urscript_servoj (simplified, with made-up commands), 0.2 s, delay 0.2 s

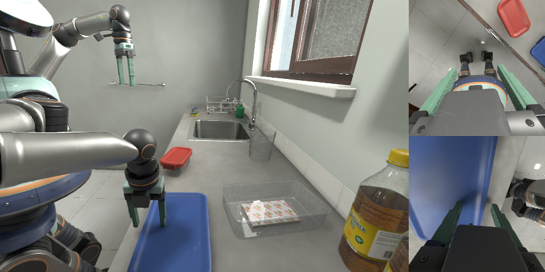R joints 78 127 -89 135 -84 71 -41, 194 -429 37, 11 13 -99, -73 68 1, 56. L joints 145 3 -105 72 -34 98 -114, 347 -26 352, 0 0 -100, 0 -100 0, 80. Torso joints 368. Camera 15 -791 404, 67 66 -33, 71 -71 3
right: servoj([1.3554, 2.2213, -1.5580, 2.3584, -1.4668, 1.2446, -0.7092])
right: rq_move(77)
left: servoj([2.5328, 0.0446, -1.8363, 1.2630, -0.6020, 1.7095, -1.9873])
left: rq_move(0)
set_torso([0.368])

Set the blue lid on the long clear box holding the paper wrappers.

right: servoj([1.3506, 2.2515, -1.5627, 2.3962, -1.4739, 1.2355, -0.7028])
right: rq_move(252)
left: servoj([2.5326, 0.0437, -1.8364, 1.2623, -0.6020, 1.7096, -1.9874])
